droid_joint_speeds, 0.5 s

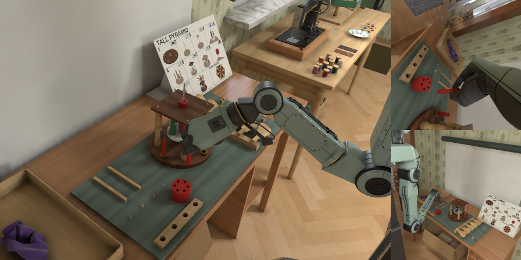R joints -23 -11 132 17 -71 -65, 470 220 185, 57 -5 -82, 19 98 8, 0, tips 20 43 148, 22 70 150, 8 54 76, -14 52 68. Torso joints 703. Base. Camera 30 777 821, 48 -62 -62, -75 -66 8

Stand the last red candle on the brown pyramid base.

[0.77, 0.13, -0.26, 0.83, -0.43, -1.01, 1.00, 0.000, 0.000, 0.000, 0.000, 0.000, 0.000, 0.000, 0.000, 0.000, 0.000, 0.000, 0.000, 0.000, 0.000, 0.000, 0.000]
